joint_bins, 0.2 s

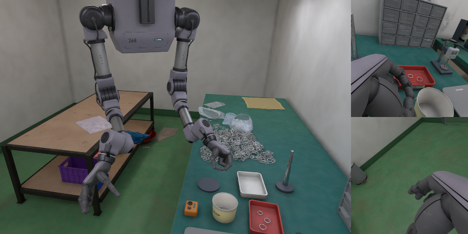R joints -3 -5 74 -47 -43 143, 498 -297 148, 74 16 -66, -7 -95 -32, 96, tips 15 -12 123, 26 105 124, 5 106 125, -16 106 122, -40 102 103. L joints -8 -7 70 -74 -13 135, 490 185 140, 61 -42 -67, -56 -83 2, 0, tips 15 -40 108, 21 -50 109, 5 -45 64, -12 -41 58, -27 -39 53. Torso joints 656. Base. Camera 1184 -313 723, -85 36 -38, 38 92 1

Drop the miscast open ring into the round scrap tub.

128 128 128 128 128 128 255 128 128 128 128 128 128 128 128 128 128 128 128 128 128 128 130 128 126 129 128 118 0 128 128 128 128 128 128 128 128 128 128 128 128 128 128 128 128 128 128 128
